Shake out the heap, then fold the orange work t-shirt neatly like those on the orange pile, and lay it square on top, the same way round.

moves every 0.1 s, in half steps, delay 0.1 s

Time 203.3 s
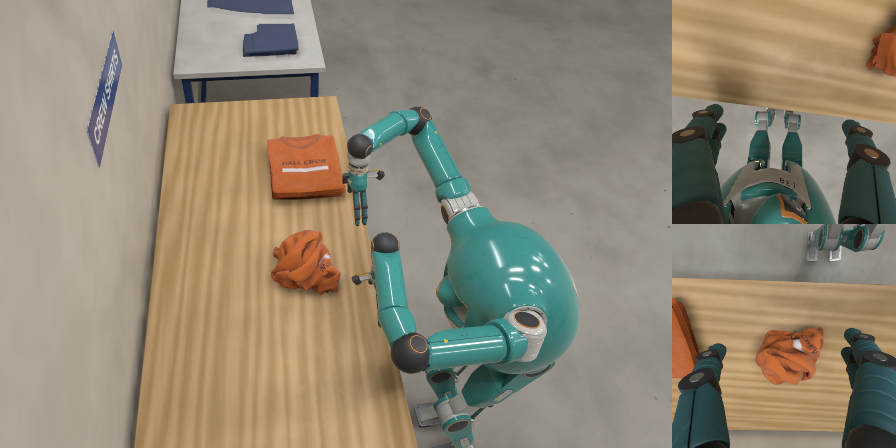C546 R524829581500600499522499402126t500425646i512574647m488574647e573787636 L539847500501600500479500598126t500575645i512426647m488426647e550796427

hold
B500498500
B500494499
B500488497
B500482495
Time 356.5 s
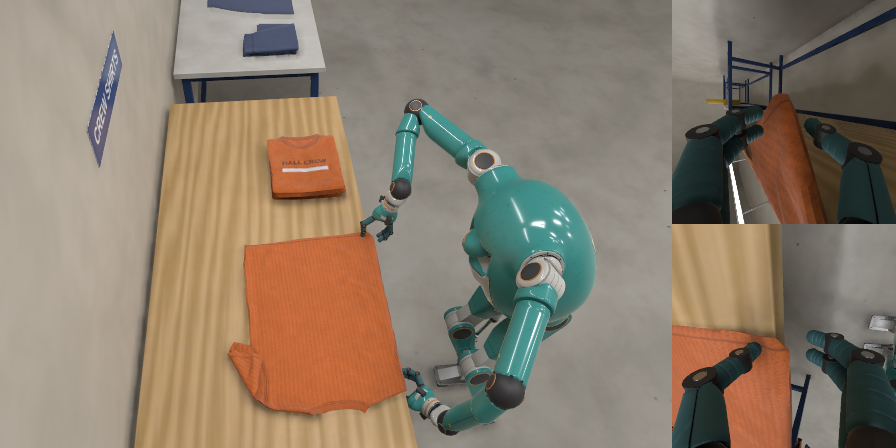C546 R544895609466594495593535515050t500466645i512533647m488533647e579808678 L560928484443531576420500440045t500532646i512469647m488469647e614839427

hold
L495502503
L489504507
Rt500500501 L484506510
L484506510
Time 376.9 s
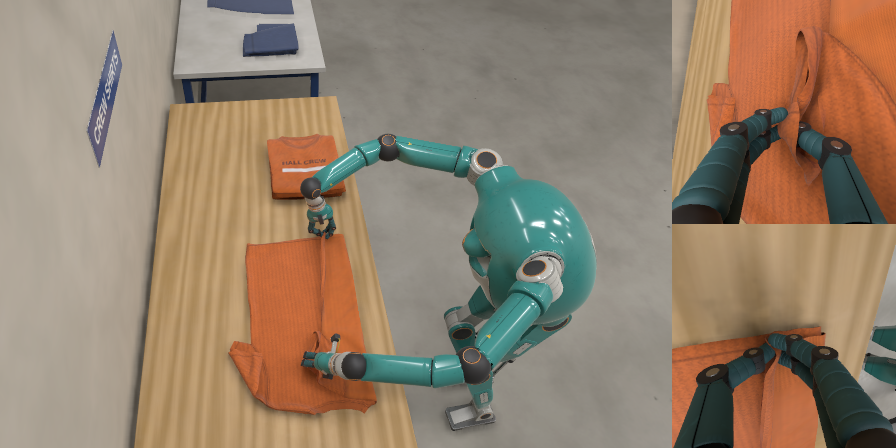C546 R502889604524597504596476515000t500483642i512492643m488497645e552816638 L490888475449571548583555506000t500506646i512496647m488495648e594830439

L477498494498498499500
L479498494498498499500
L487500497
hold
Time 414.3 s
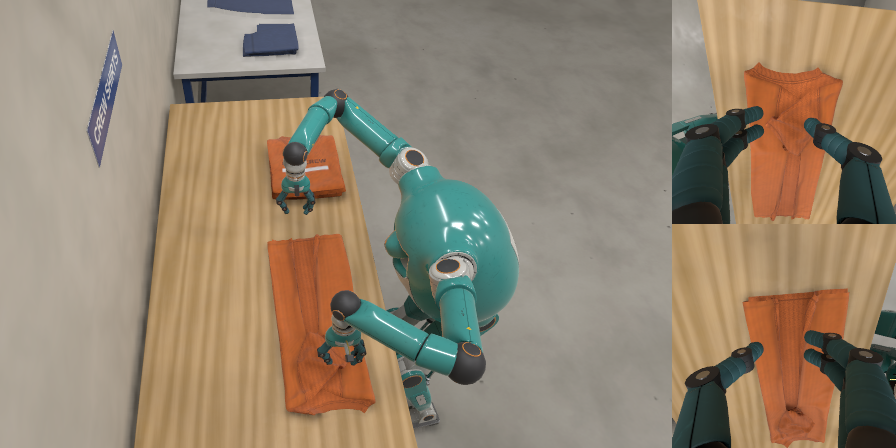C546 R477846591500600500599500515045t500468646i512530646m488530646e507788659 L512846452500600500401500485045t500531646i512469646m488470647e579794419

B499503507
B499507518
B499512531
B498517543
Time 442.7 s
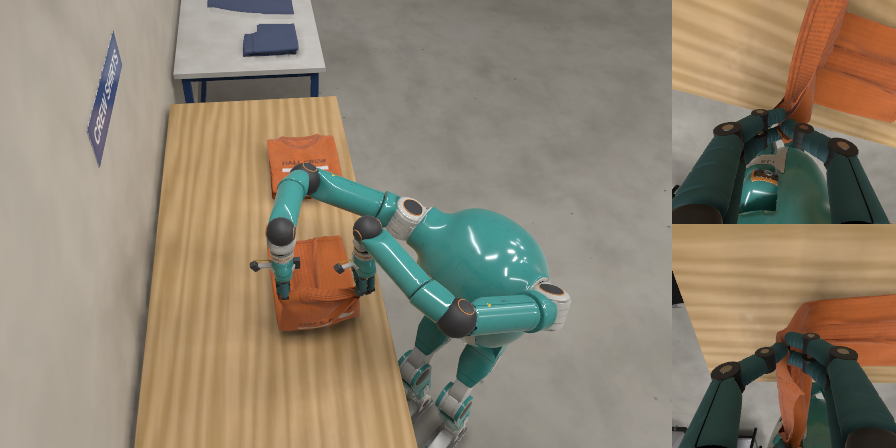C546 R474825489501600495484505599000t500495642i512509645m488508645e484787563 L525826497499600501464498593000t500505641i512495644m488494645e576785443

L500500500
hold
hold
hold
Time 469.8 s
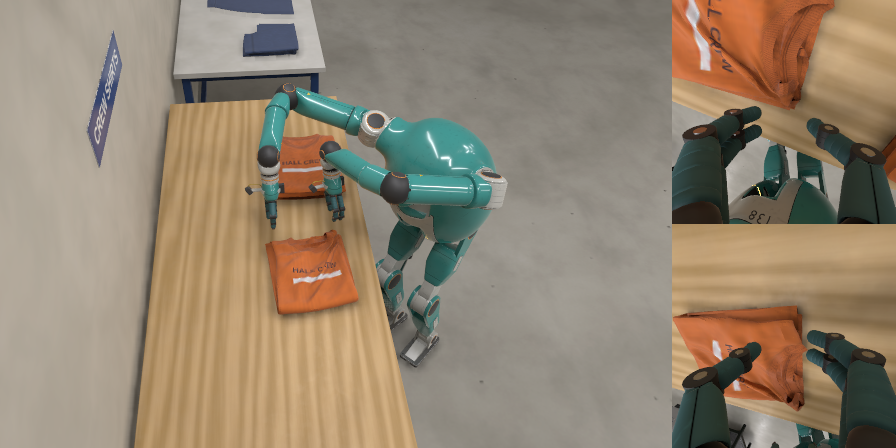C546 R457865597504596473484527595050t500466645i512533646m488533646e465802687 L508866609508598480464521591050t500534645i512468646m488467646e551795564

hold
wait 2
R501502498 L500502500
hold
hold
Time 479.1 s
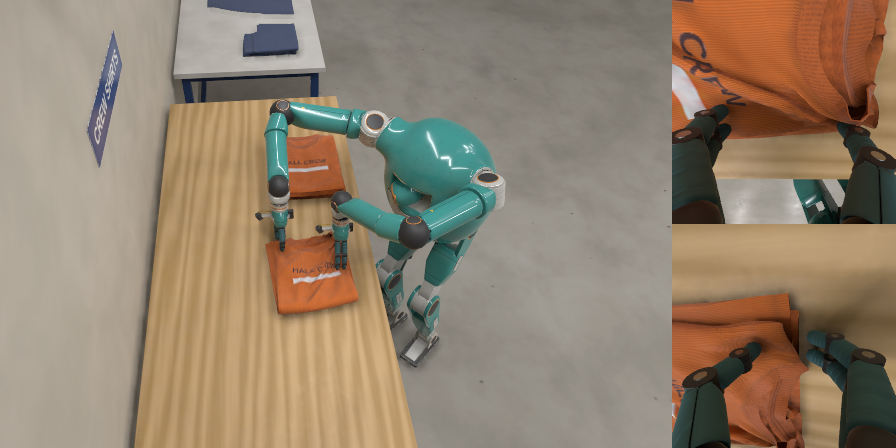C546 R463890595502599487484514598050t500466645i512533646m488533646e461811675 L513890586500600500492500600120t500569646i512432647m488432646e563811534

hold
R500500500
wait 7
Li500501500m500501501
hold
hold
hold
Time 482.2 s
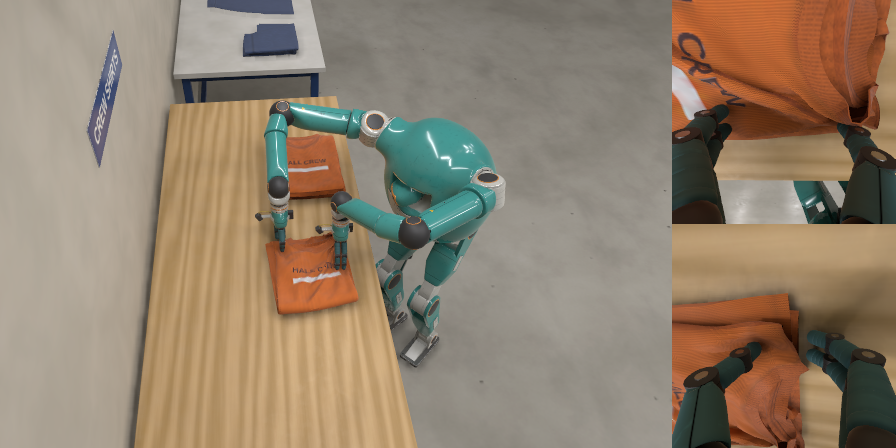C546 R463890595502599488484512598050t500466645i512533646m488533646e461811675 L513890586500600500492500600120t500569645i512432647m488432646e563811534

hold
Rt500500499
Lm500500499
hold
hold
hold
hold
Lt500499500
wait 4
R500502500502500501500 L499502502m500500501
R500502500503500502500 L499504502
R500502500504500501500 L499506502i500499500
R500500500504500501500 L500506500499502502500
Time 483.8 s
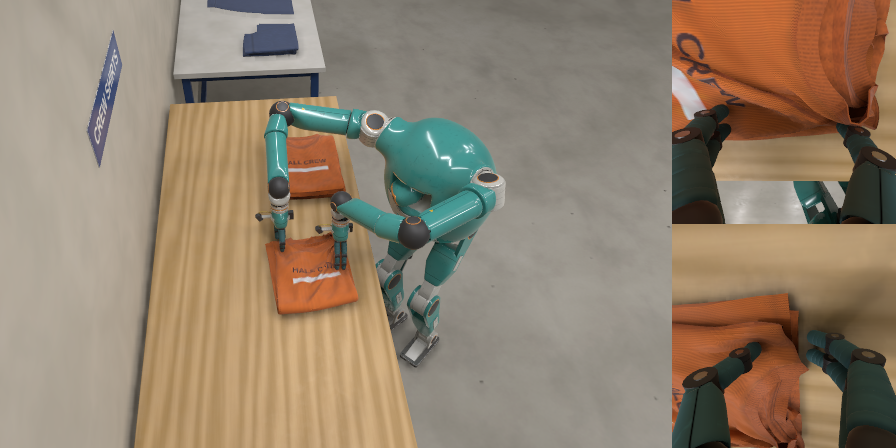C546 R463890596501599489483511598050t500466645i512533646m488533646e461811674 L513890586500600500492500600120t500569645i512432647m488431647e563811534

R498500499
R496502499 L500502500500500500500m500501500
R493502499 Lt500500501i500501500
R490500500
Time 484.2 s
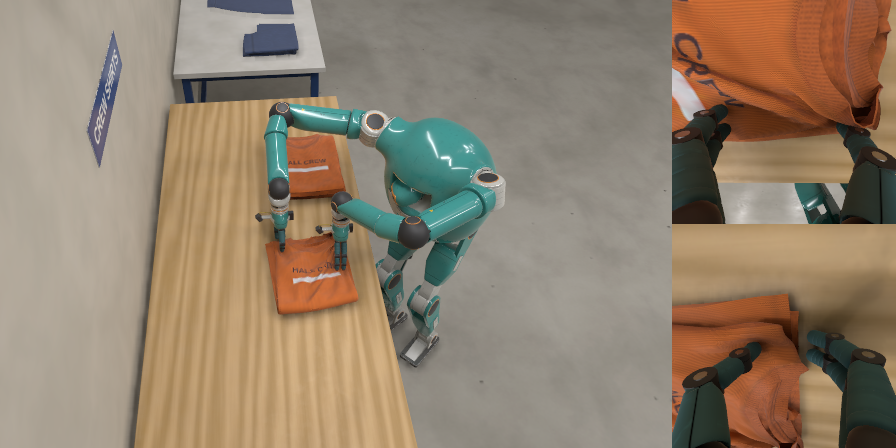C546 R463890595501600491483509598050t500466645i512533646m488533646e461811673 L513891586499600499492500600120t500569645i512431646m488431647e563811534

R490500500 Lm500501500
R488502498
R488502498 Lt500500499m500501500
R488500498
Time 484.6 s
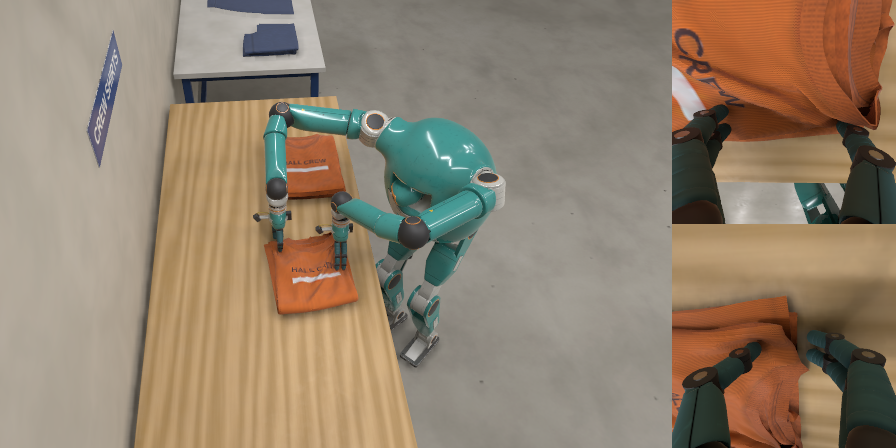C546 R461890595501600491483510598050t500466645i512533646m488533646e461811673 L513891586500600500492500600120t500569646i512432646m488432646e563811534

R490500500 Lm500502500
R490500500
R488502498 Li500501501
R488502498 Lm500501501
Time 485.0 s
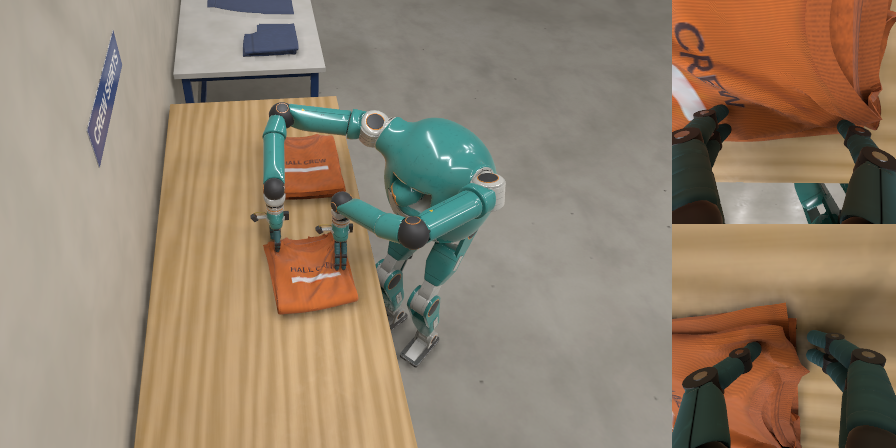C546 R459890595501600490483510598050t500466645i512533646m488533646e461811673 L513891586500600500492500600120t500569645i512432646m488432646e563811534

R491500498
R491500498
R493502499 Lt500500501
R494502501
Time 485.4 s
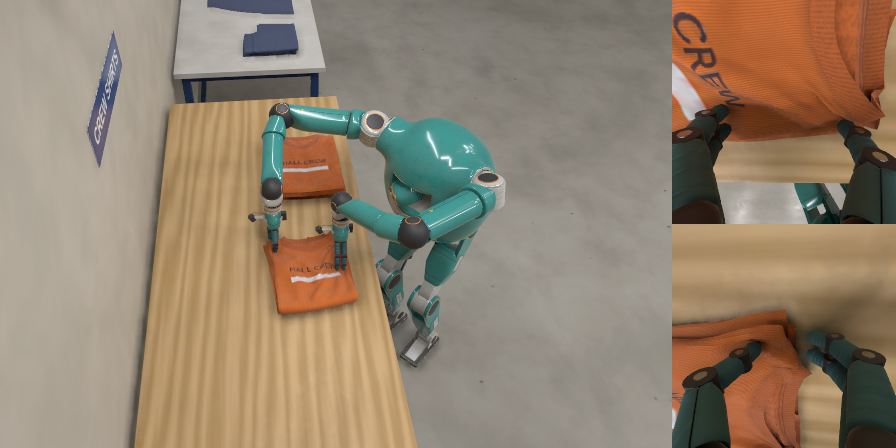C546 R457890595501600490483510598050t500466645i512533646m488533646e461811672 L513891586500600499492501600120t500569645i512432647m488432647e563811534

R496500499 Li500501500
hold
hold
hold
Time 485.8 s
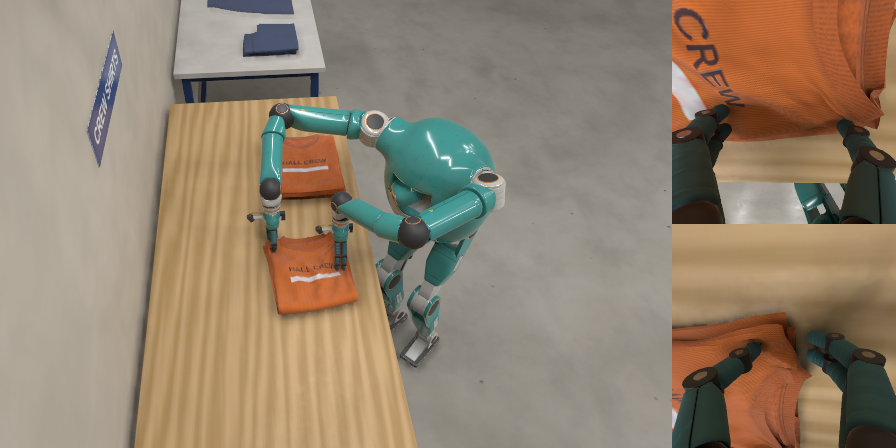C546 R456890595501600490483510598050t500466645i512533646m488533646e461812672 L513891586500600499492501600120t500569646i512432647m488432647e563811534

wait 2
Lt500500499
L500498500t500493500i500507500m500508500
L500490500t500488500i500511500m500512500
L499482502i500511500m500511500
L499478502t500492500i500511500m500511500
Rt500500501 L500478500t500495500i500511500m500512500
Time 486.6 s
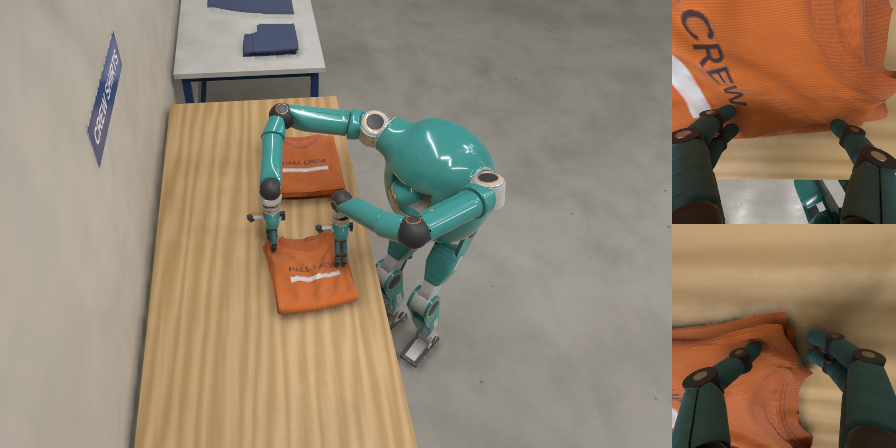C546 R456890595501600490483510598050t500466645i512533646m488533646e460812672 L513889586500600500492500600101t500559646i512442647m488442647e563810534

L500478500t500496500i500511500m500512500
L500482503t500494500i500511500m500512500
L497490508498500499500t500493500i500512500m500512500
L496498512496498499500t500492500i500512500m500511500
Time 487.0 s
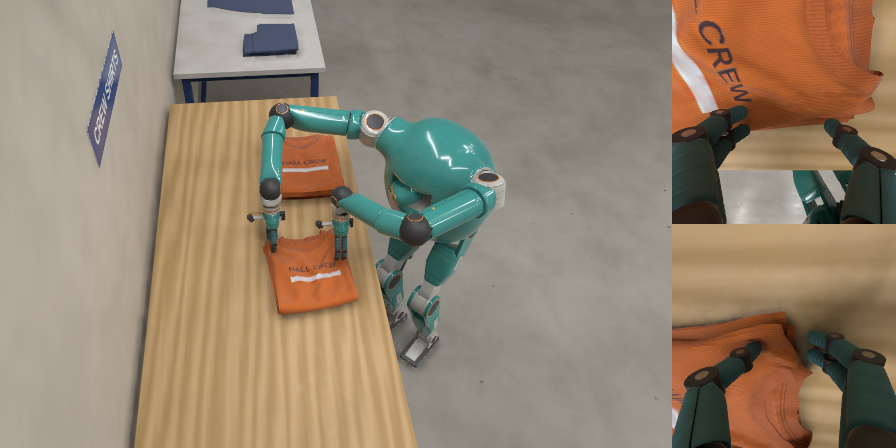C546 R456890595501600490483510598050t500466646i512533646m488533646e461812672 L513884586500600500492500600082t500554646i512454647m488455647e564807534

L495500516t500491500i500505500m500505500
Rt500500499 L495500519497498500500t500491500i500505500m500504500
R500502500 L495500519496498499500t500491500
L494500521496498499500t500500499i500501500m500501500
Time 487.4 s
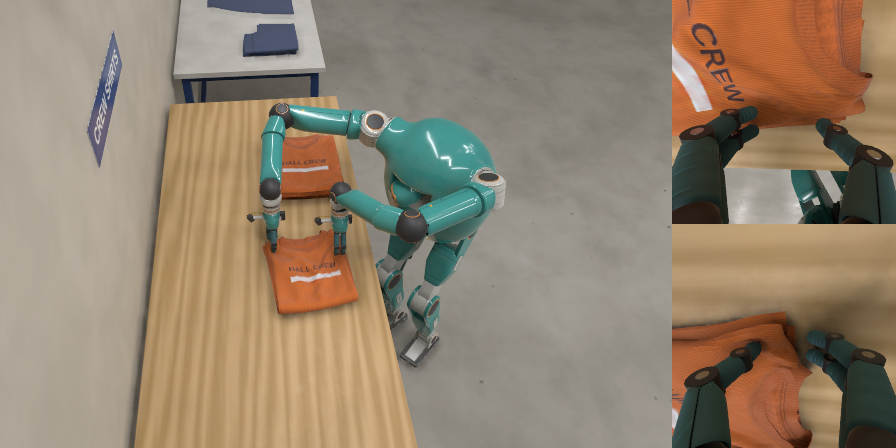C546 R456890595501600490483510598050t500466646i512533646m488533646e461812672 L512884589500600497491503600062t500543646i512464647m488464647e561807537

L493502522496496499500t500490498i500510498m500509498
L493500522496496499500t500497500i500501500m500501500
L494500523496498499500t500494499i500504499m500504499
Rt500501500 L493500525496498499500t500500501i500496501m500496501
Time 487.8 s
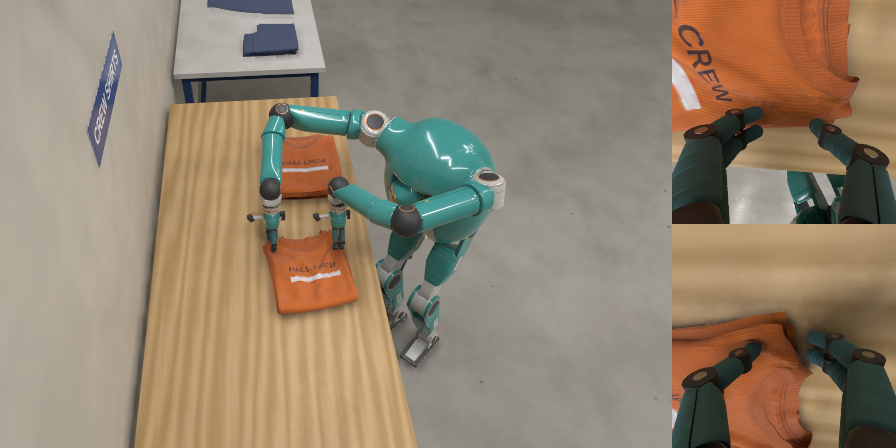C546 R456890595501600490483510598050t500466645i512533646m488533646e460812672 L511884594501600493489507599049t500535645i512469646m488469646e557806544

L493500525496496499500
L493500525496496499500
L491500524496498499500m500499500
L493500522496498499500
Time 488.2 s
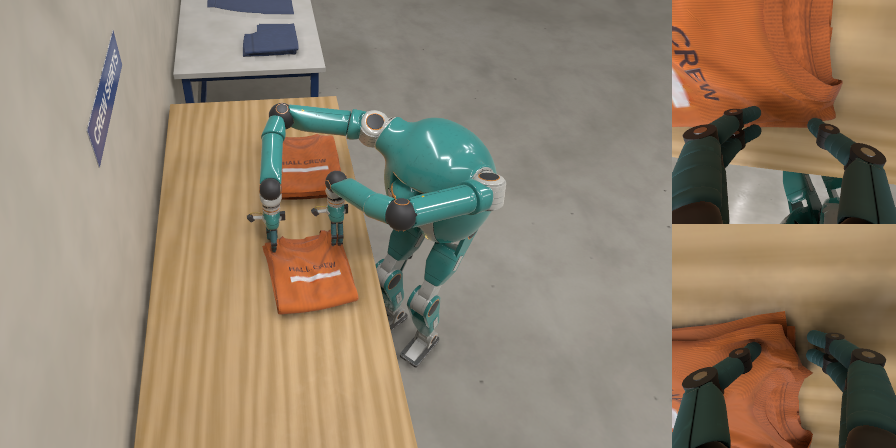C546 R456890595501600490483510598050t500466645i512533646m488533646e460812672 L509884599502600490487510599052t500535646i512467647m488466647e554806549

L494500523496498499500
L494500521496498499500
L494500518496498499500
L495500516497498500500
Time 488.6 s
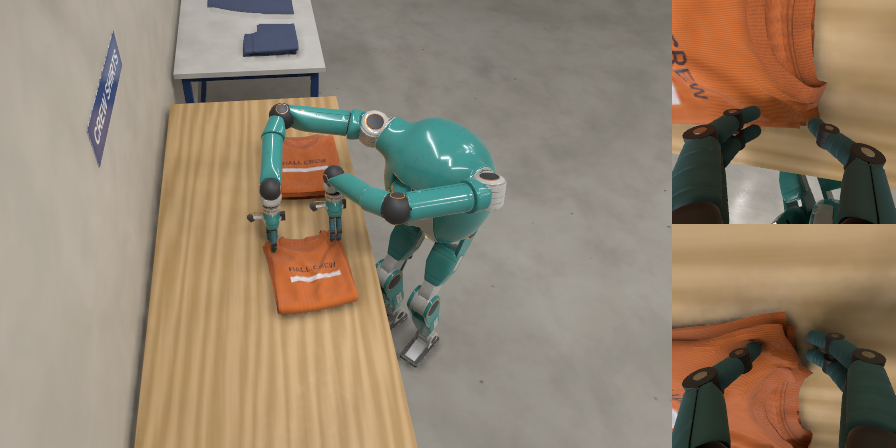C546 R456890595501600490483510598050t500466645i512533646m488533646e460812672 L508884604503599487485513598052t500535646i512466647m488466647e552806555

L496500515497498500500
L497500510497498500500
L498504506
R499502502498500499500 L499510502
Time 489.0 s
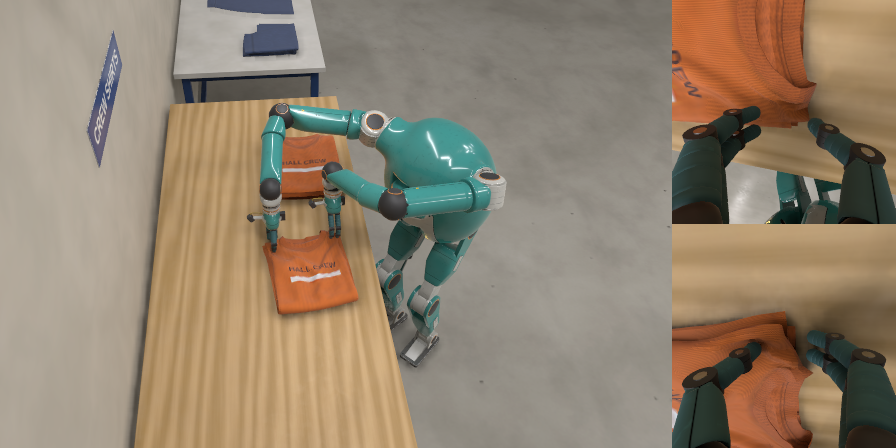C546 R456890595501600490483510598050t500466645i512533646m488533646e460812672 L507884607503599485484516597052t500535646i512466647m488466647e550806559

L500514500
R499502502496500499500 L500514500
Rt500500501 L500514500
R500502500496500499500 L500516500
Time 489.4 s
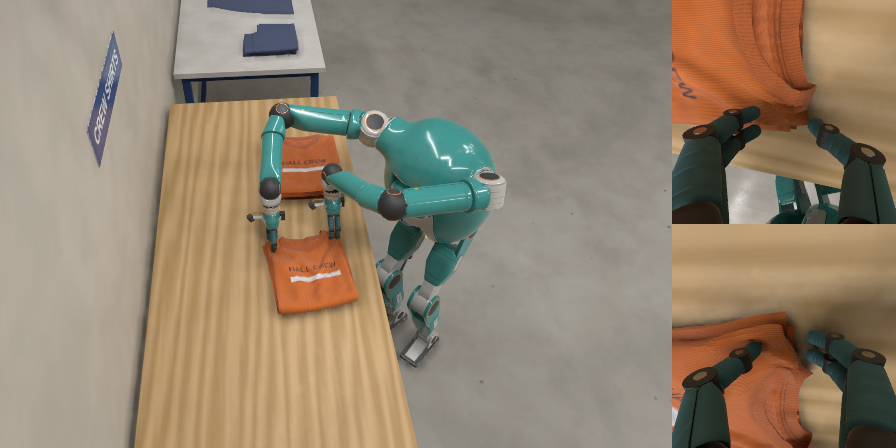C546 R456891595502599489483511598050t500466645i512533646m488533646e461812673 L507886607503599485484516597052t500535646i512466647m488466647e550808559

R500502500 L500516500
R499502502498500499500 L500516500
R500502500498500499500 L498516499
R498504499496502499500 L498514499
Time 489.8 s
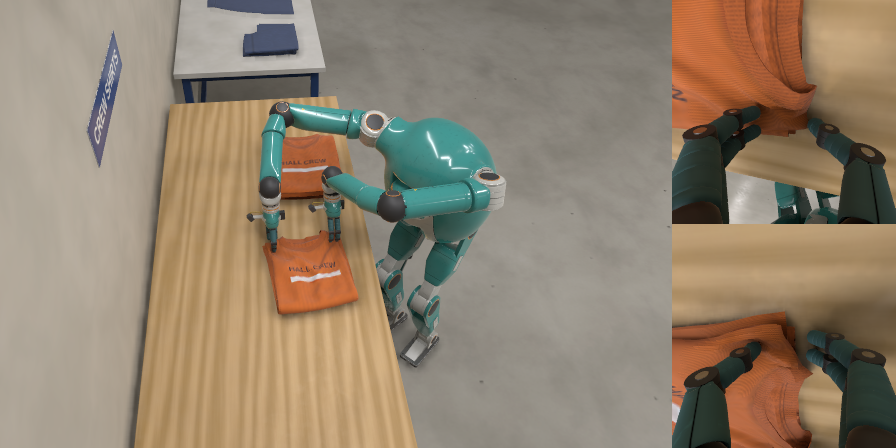C546 R456891595502599486483514598050t500466646i512533646m488533646e461812675 L507890607503599485484516597052t500535646i512466647m488466647e550810560

Rt500501499 L500510500
L500508500
Ri500499500
Rm500500501 Lt500501500
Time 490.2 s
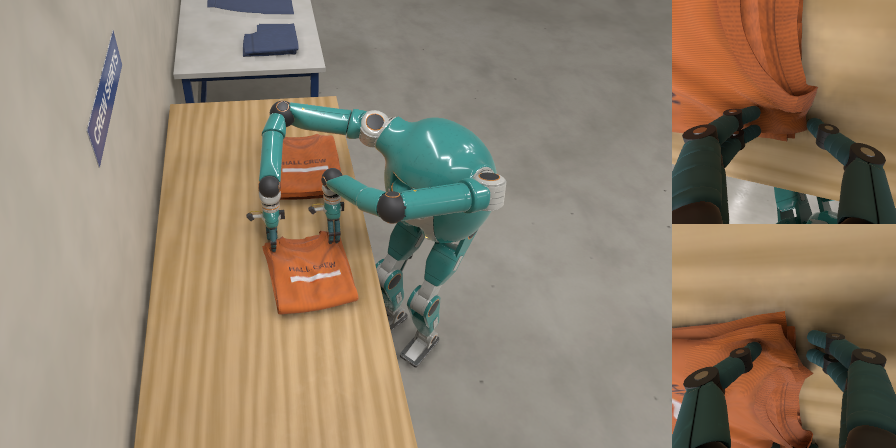C546 R456891595502599484484516597050t500466646i512533646m488533646e461812675 L507891607503599485484515597051t500535646i512466647m488466647e549811560

hold
R500504500 Li500500499
Lt500499500i500501500
R500504497498500499500t500505500i500496500m500496500 L501504496t500494499i500506499m500505499
R501504496t500512498i500492499m500491499 Lt500486497i500511498m500511498
R501504493497500500500t500521494i500485496m500484496 L502504494496500499500t500476494i500519496m500518496
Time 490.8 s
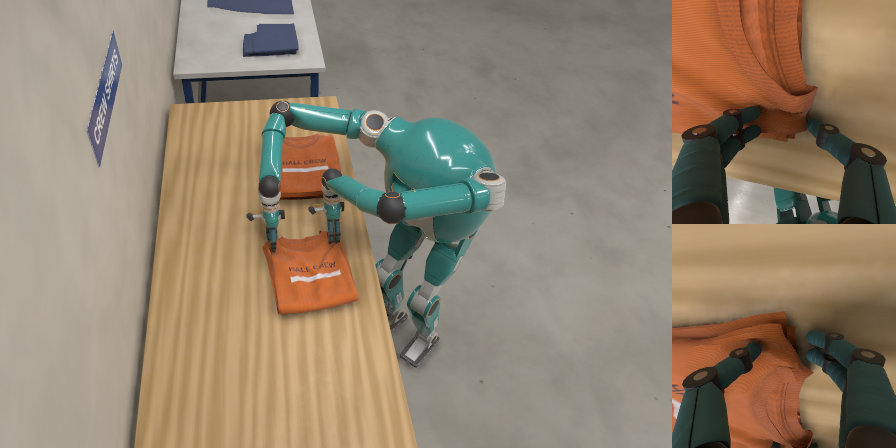C546 R456890595503599484484516597049t500467645i512532646m488533647e461812675 L507892607503599485484515598050t500534645i512467647m488467646e550811559

R501502493496500499500t500522493i500483496m500483496 L501502496496500499500t500472490i500523494m500523494
R501500496496500499500t500516495i500487497m500487497 L501500496496500499500t500480493i500519495m500519495
R500500497494500501500t500508499i500492499m500492499 L501500496496500499500t500491498i500512498m500510498
R501502496493500499500t500502502i500496501m500496501 L501500496496500499500t500499502i500506500m500504501
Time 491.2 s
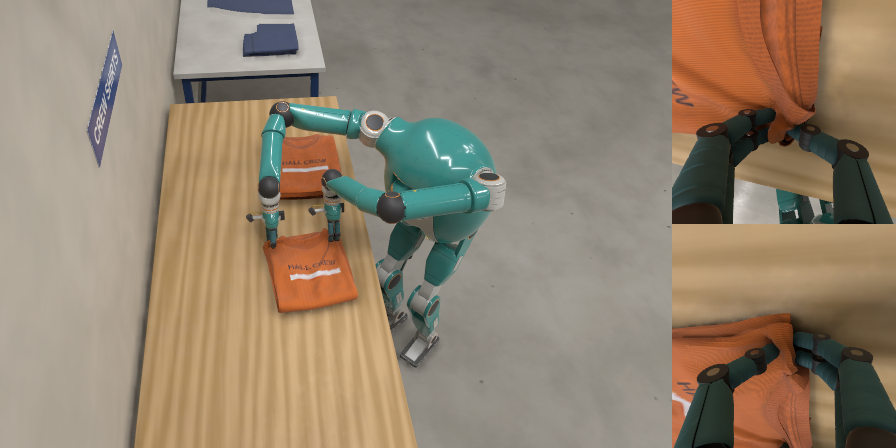C546 R456891593503598482484518597011t500489640i512516643m488516643e461812675 L507892606503598482484518597007t500509639i512484643m488486642e549811560

R501502496494500498500t500499502i500498501 L501502496494500498500t500501502i500503500m500501501
R499502494494500498500t500498502i500499501m500500501 L501502496494500498500t500503502i500500501m500499501
R499502494493500499500t500498502i500499501m500500501 L502502494493500499500t500505503i500498502m500497502
R502502494493500499500t500498502i500500501 L501502493493500499500t500507503i500496502m500495502
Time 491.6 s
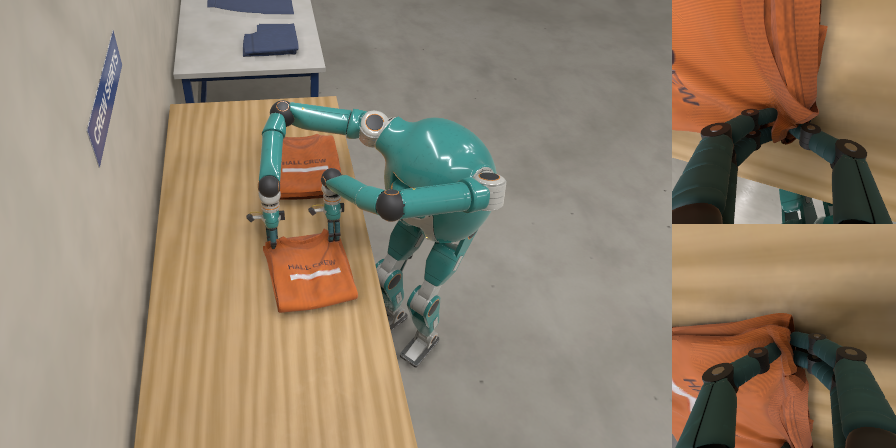C546 R456891592504597478484523596008t500489642i512514644m488514644e461812677 L508892605504598478484522596010t500513642i512485644m488486644e549810562

R502502494491500498500t500501500i500498500m500498500 L499502494491500498500
R501502496488500498500t500507497i500494498m500493498 L501502496491500498500t500497500i500503500m500502500
R501502496488500498500t500512495i500490497m500490497 L501504496490500497500t500489496i500509497m500509497
R501502496490500497500t500518491i500485494m500485494 L501504493487500497500t500480491i500516494m500516494
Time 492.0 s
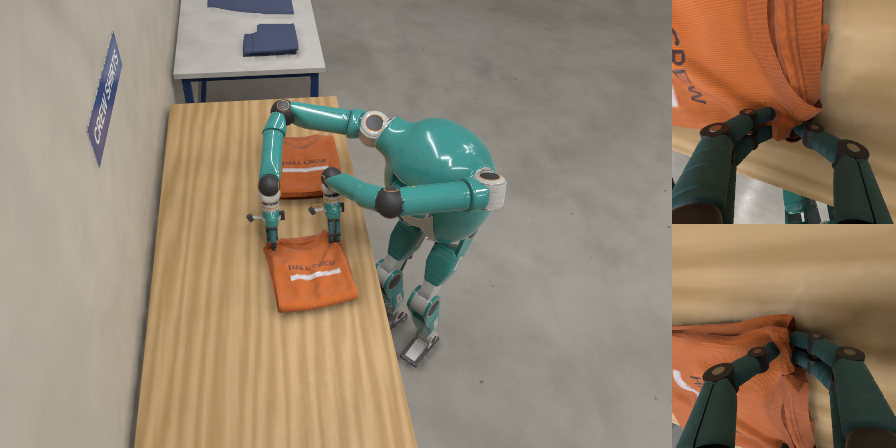C546 R456891591505596471484529594008t500488643i512513645m488513645e461812679 L508892604505596473484528595016t500517644i512483646m488483646e548810564

R500502497491500498500i500486494 L501502493487500497500t500478488i500519492m500519492
R498502499t500514493i500487495 Lt500482491i500516493m500514494
Rt500513495i500488496m500489496 Lt500485493i500514495m500512496
Rt500511495i500489496 Lt500487494i500512496m500510497
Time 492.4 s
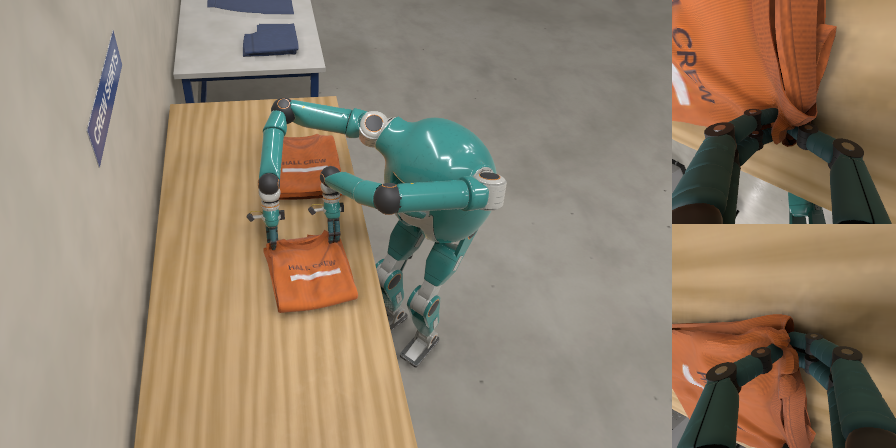C546 R457891591505594465485535592002t500492642i512511645m488511645e462813682 L508892602506594465485535592004t500510642i512488645m488489644e547809568

Rt500518491i500484493m500484494 Lt500481490i500517493m500515494
Rt500519489i500482492m500483492 Lt500480489i500518492m500516493
Rt500520489i500481492m500482492 Lt500479488m500517492
Rt500521488i500481491
Rm500481491
Li500519492
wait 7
R501496496 L501494498
R501488496 L501488496
R501482493 L501482493
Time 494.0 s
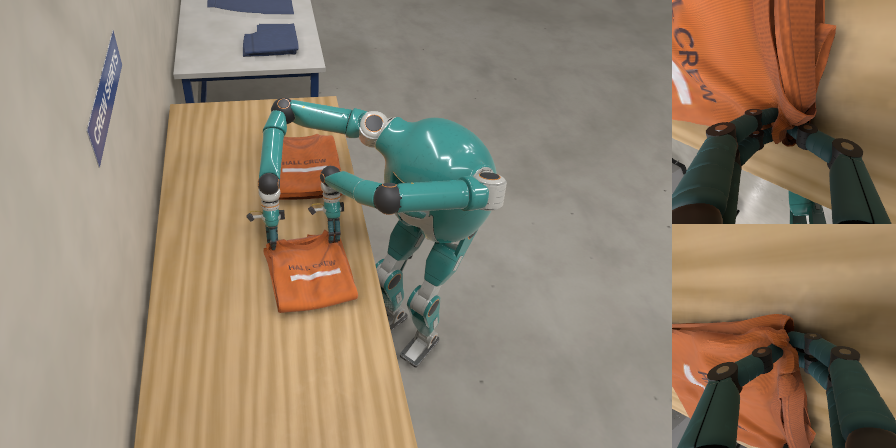C546 R457890590506594465485535592001t500492642i512510645m488510645e462813681 L508891602506594465485535592003t500510642i512488645m488490644e547809568

R501478493498500499500 L501478493
R502474491e501482496 L501474493
R501472493e501482496 L502472494
R501472493e501488496 L501472493
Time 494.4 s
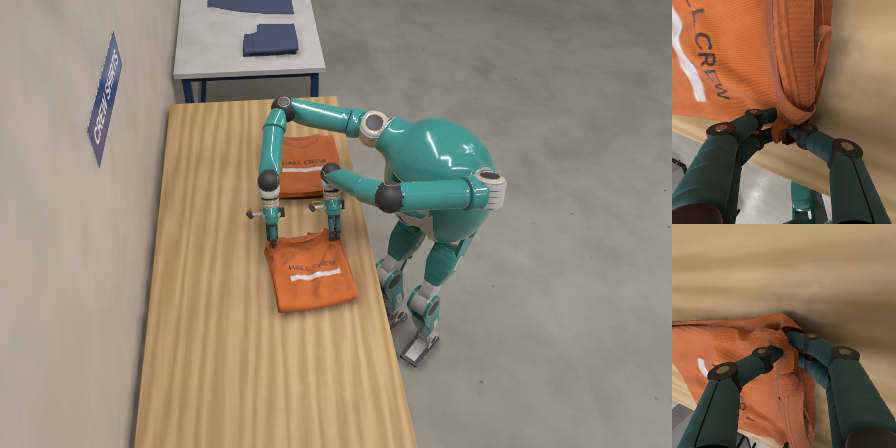C546 R457885589506593465485536592001t500492642i512510645m488510645e462810681 L508886601506594465485535592003t500510642i512488645m488490644e548806566

R502472491e500494497 L501472493t500479488
R500470490 L501472493
R502476494 L503474492
R501470493 L501472493
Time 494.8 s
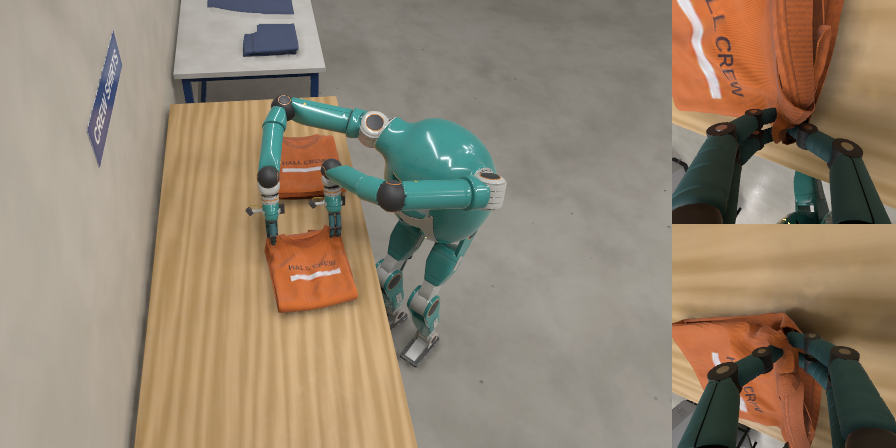C546 R457878587506593465485536592001t500492642i512510645m488510645e462808680 L508879599506594465485535592003t500510642i512488645m488490644e549802563

R502478494 L502478494
R501480493 L501480496
R499484494 L501484496
R500490497 L500492497
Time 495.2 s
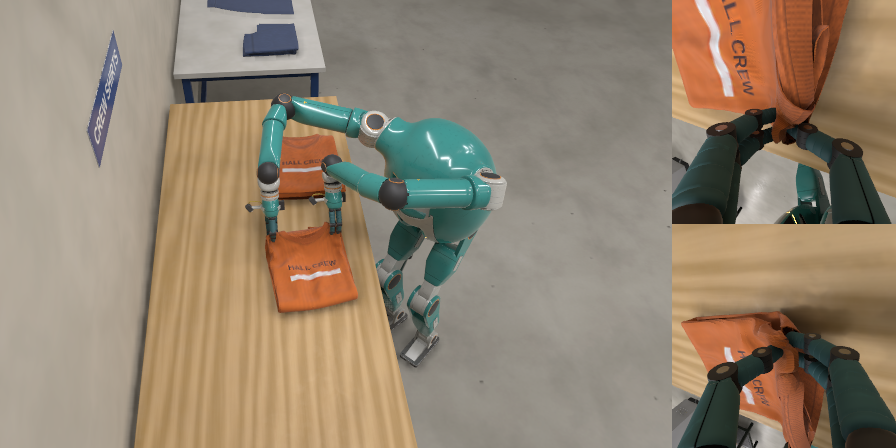C546 R457874586506593465485536592001t500492642i512510645m488510645e462807680 L509875598506594465485535592003t500510642i512488645m488490644e550799562

hold
L500500500
hold
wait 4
R502488491 L502488491
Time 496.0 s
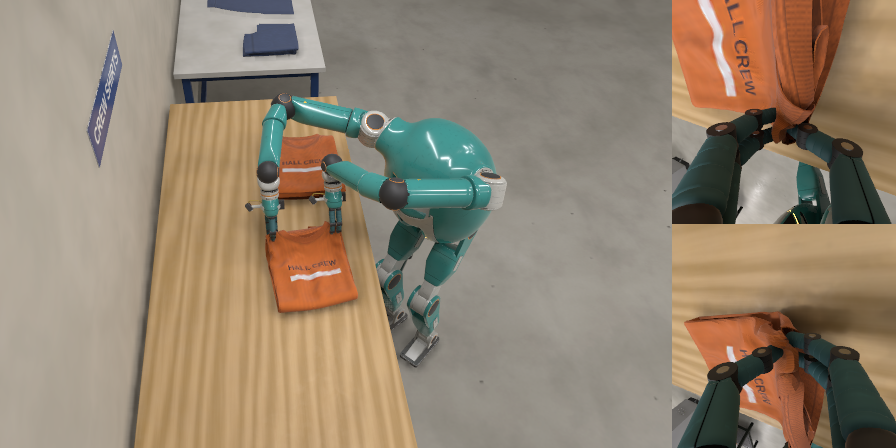C546 R457873585506593465485536592001t500492642i512510645m488510645e462807680 L509875598506594465485535592003t500510642i512488645m488490644e550799562

R502476481 L504478482
R503472477 L505472478e510474487
R505474478 L503472480e511476486
R505474478 L503472480
